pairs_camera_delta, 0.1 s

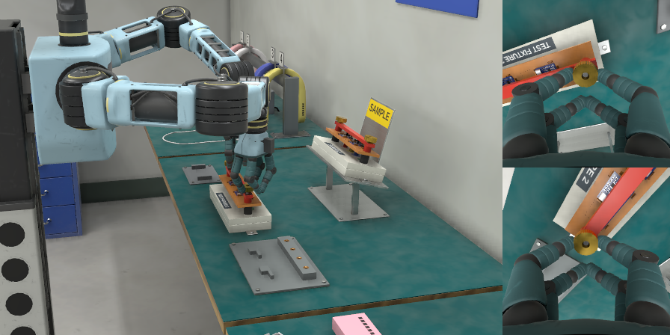R 6 45 1566, 0 95 31, 64 -24 73, 21, tips 18 -19 130, 19 18 130, -19 5 126, -19 -4 126. L -34 -15 1752, 0 95 31, 7 -31 95, 21, tips 19 18 129, 19 -20 130, -19 -5 126, -19 4 125. Base. Camera 1436, 0 -95 -31

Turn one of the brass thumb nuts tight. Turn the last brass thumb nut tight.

R: position x=-9 y=+2 z=-6 rotation rx=+0.1 ry=+33.4 rz=+11.1 grip=-15 thumb thumb_x=+0 thumb_y=+29 thumb_z=-15 index index_x=+0 index_y=-44 index_z=-30 middle middle_x=+0 middle_y=-28 middle_z=-22 ring ring_x=+0 ring_y=+28 ring_z=-22 | L: position x=-4 y=+3 z=-10 rotation rx=+0.6 ry=+33.8 rz=+10.7 grip=-15 thumb thumb_x=+0 thumb_y=-15 thumb_z=-5 index index_x=+0 index_y=+28 index_z=-13 middle middle_x=+0 middle_y=+13 middle_z=-7 ring ring_x=+0 ring_y=-12 ring_z=-6 | base forward=+0 left=+0 turn_left=+0.0
